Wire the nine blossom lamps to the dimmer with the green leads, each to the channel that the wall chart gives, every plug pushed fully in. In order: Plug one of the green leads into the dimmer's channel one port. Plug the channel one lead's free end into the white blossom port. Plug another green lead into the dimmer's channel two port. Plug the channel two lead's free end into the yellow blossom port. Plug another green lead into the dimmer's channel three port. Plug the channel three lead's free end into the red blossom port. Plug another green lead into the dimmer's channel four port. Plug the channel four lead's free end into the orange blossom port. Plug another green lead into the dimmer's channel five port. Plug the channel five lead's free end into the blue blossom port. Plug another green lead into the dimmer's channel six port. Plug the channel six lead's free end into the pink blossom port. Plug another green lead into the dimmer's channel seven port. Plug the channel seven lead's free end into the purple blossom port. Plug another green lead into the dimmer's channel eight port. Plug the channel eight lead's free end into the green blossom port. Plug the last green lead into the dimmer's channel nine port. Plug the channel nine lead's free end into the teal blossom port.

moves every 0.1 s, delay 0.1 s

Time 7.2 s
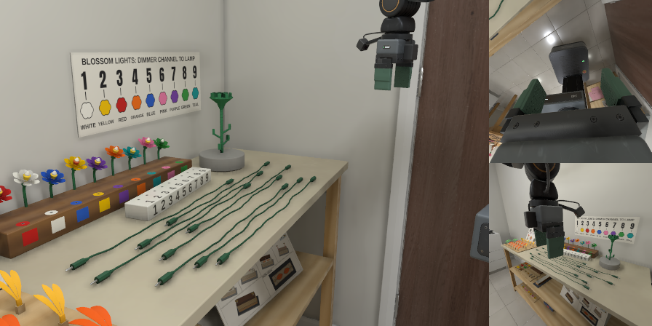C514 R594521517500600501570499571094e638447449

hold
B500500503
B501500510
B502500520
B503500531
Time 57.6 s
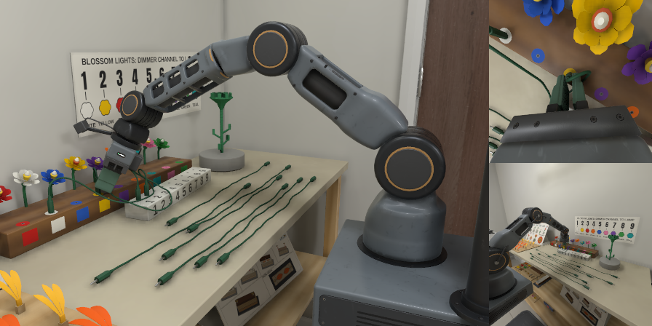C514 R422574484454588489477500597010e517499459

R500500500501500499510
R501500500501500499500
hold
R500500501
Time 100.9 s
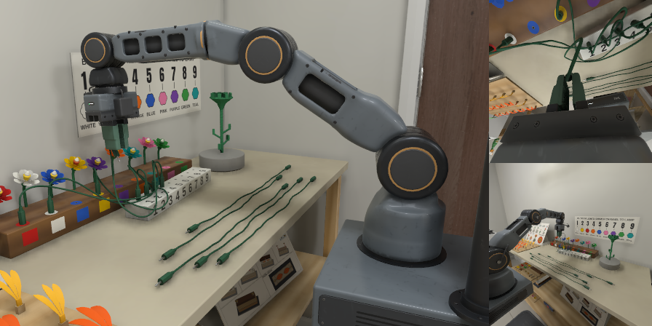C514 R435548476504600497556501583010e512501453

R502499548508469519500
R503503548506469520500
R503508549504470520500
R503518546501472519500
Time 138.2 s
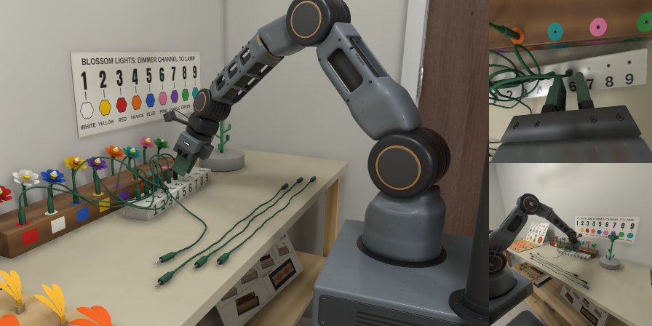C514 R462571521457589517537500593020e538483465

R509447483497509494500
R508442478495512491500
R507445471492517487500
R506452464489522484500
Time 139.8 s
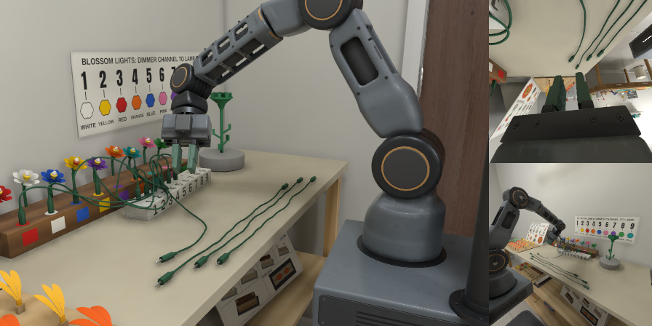C514 R471561457488578439598500481020e540478453

R506529464478527507500
R506527466479526508500
R505524472483523508500
R505520478487519508500
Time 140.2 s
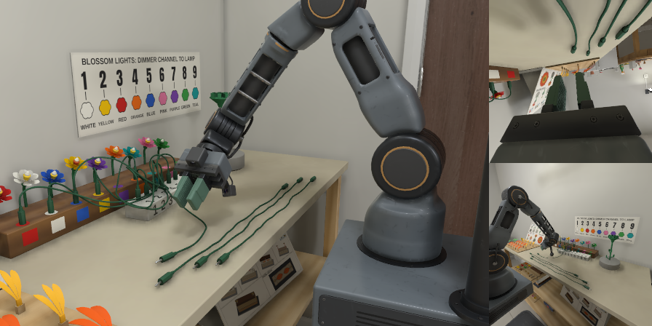C514 R474572443456556429585500448020e540478453

R504516487492513506500
R502512494497507503500
R501508498
R501504499499501500500
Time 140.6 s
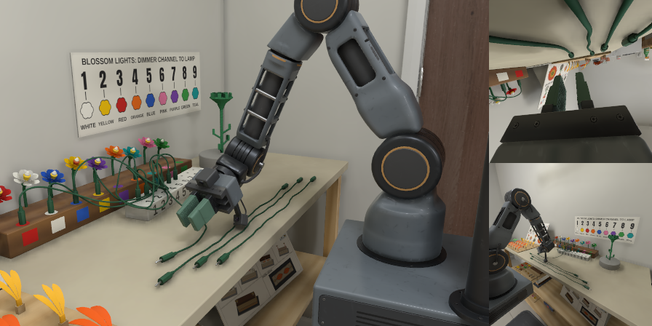C514 R475577439445548432578500437020e537480454

R500501500
hold
hold
R497500496
R494501492
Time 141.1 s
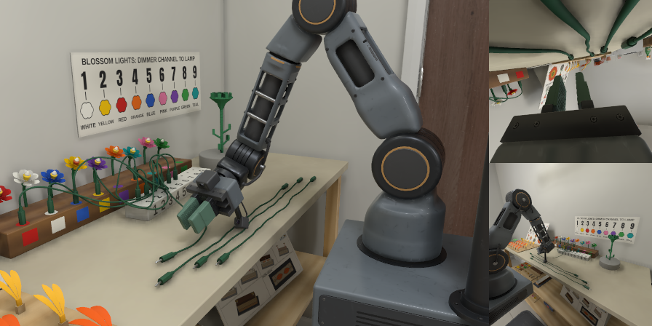C514 R475578439444547431578500437020e537480454

R490503485500501500500
R487505480500502500500
R486509479
R488512483500501500500
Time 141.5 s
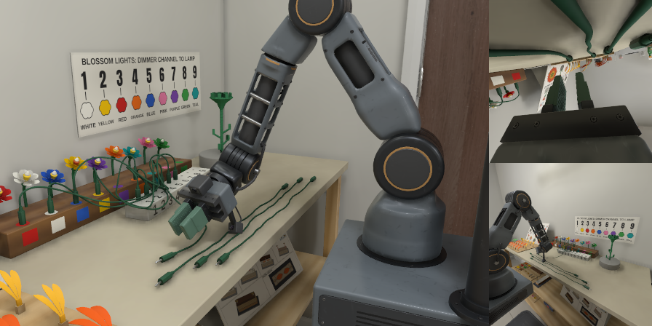C514 R471579433443547432577500436020e534481452

R492513488500501500500
R496513493
R498510497
R499506500
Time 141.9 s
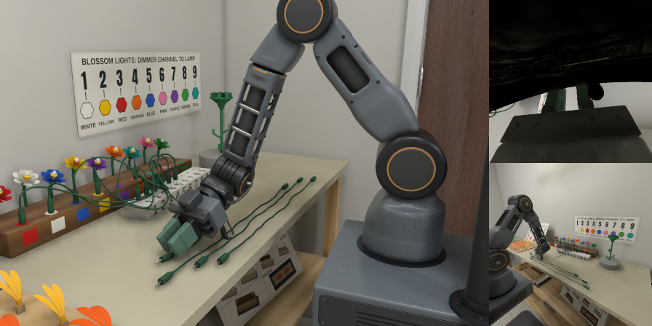C514 R467585428443547433576500435020e528485450

R500503500
hold
hold
R500502500500500500480
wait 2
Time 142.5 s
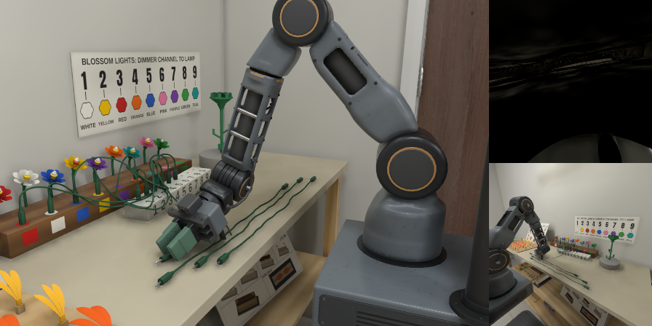C514 R466585427442546433576501435020e527485450

hold
hold
hold
hold
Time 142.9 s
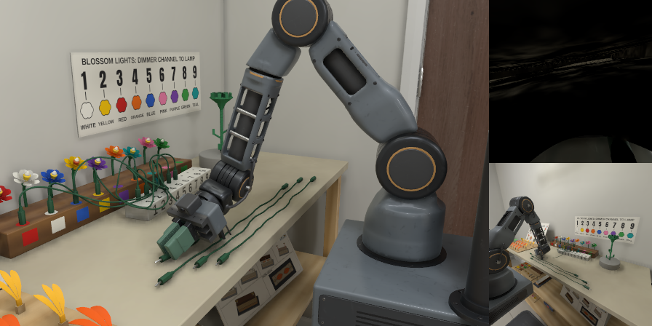C514 R466585428442546433576501435010e527485450

hold
R501495500
R501487502501498498500
R498472509504493497500
R495461518506488496500
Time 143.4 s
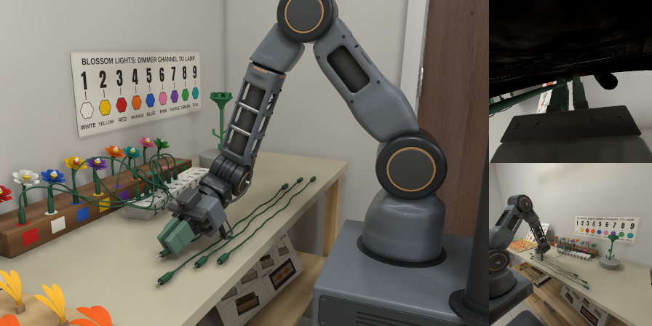C514 R466580429446549432579500438010e532482449

R492455528509482494500
R490457536512477493500
R489461542515473493500
R489467545516472494500
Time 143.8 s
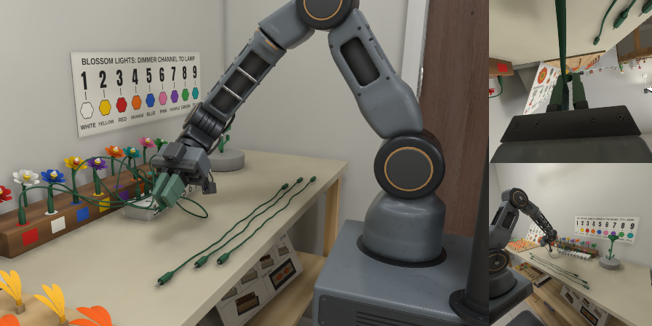C514 R463563441469563429592501461010e538479450

R489474545517472496500
R489479545518471498500
R489482546519470500500
R490486545518470501500
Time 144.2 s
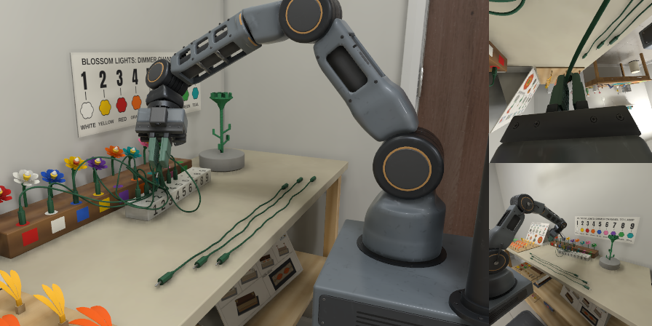C514 R458551463504583445600501508010e529486456

R492489544517471503500
R492490544518470506500
R493492544517470508500
R494494544516470509500
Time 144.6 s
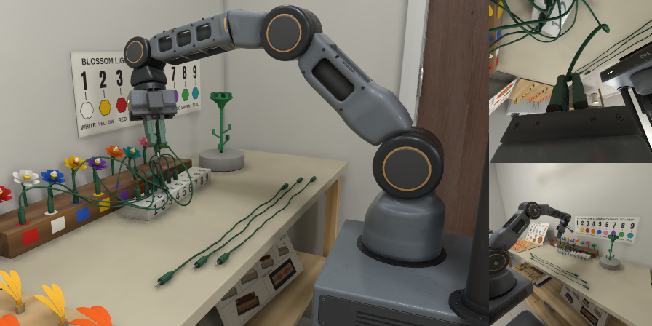C514 R454546482515595472587501549010e522493459

R495496545515470511500
R496498545514470513500
R497499547512470515500
R497501547511469516500
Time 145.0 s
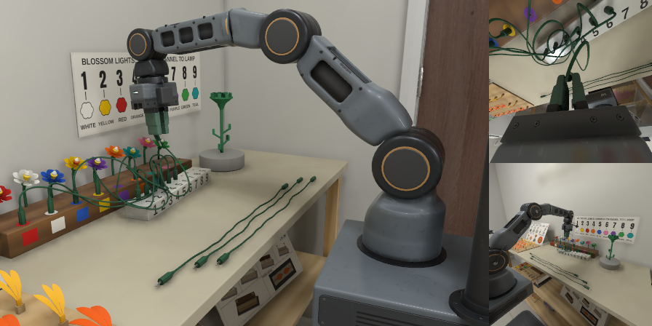C514 R453545502504600497559501581010e524492462

R498503548509470517500
R498504548507470517500
R499509549505470518500
R499515549503470519500
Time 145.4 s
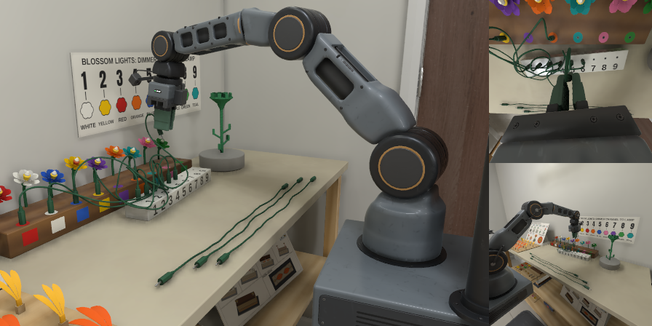C514 R452547522479598503518501598010e529492469

R499524546501472519500
R499533542500474517500
R499539531500481513500
R500539518499489508500
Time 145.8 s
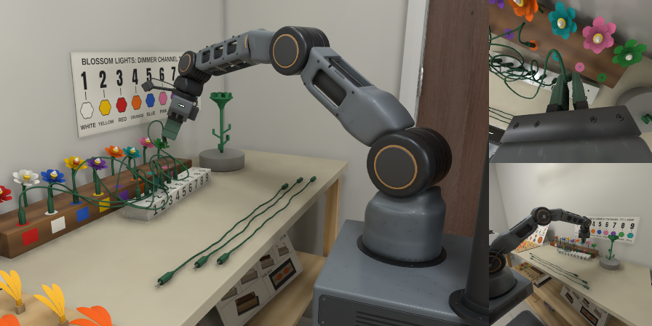C514 R452559539458590492482500598010e529502482

R500529507500495504500
R500518502500498501500
R500508500
R500505500
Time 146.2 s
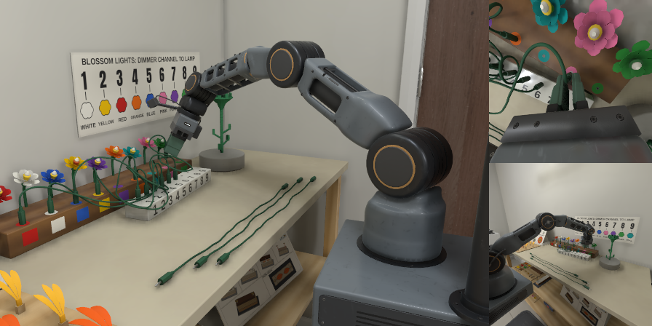C514 R451568541455589490477500597010e529506485

hold
hold
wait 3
R500501500500500501500
R500503500
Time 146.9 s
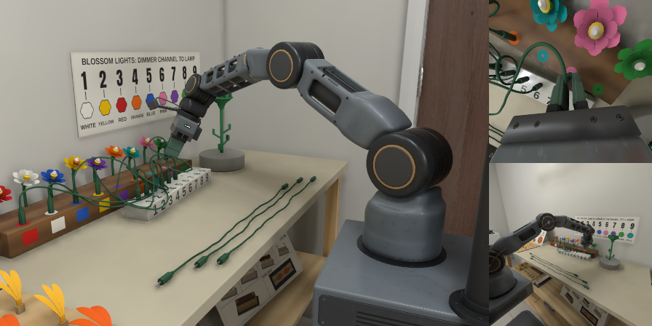C514 R451568541455589490477500597010e529506485

R500504500500500501500
R499505500
R499505500
R500505499
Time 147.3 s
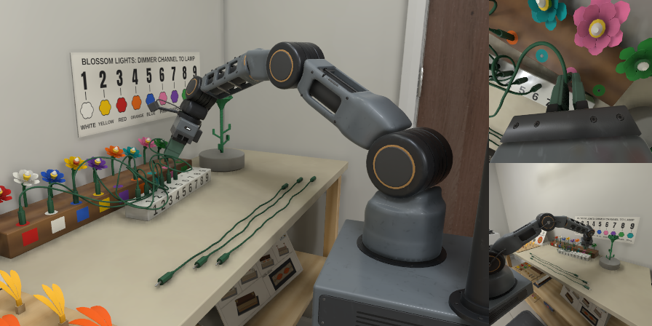C514 R451570541454588490477500597010e528507485

R500505499
R500506500
R500507500
R501506500
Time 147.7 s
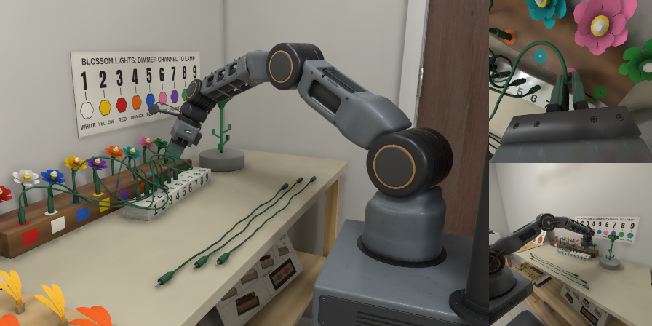C514 R451572541454588490477500597010e528507485

R501507500
R500508500
R500509500
R500509500
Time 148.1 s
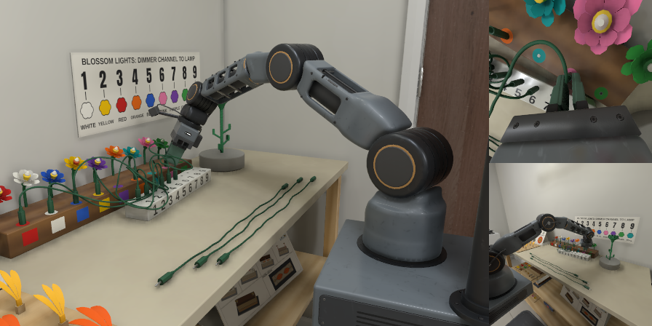C514 R451574541453588489477500597010e528508486

R500508500
hold
hold
R500504500
R500501500500500499514
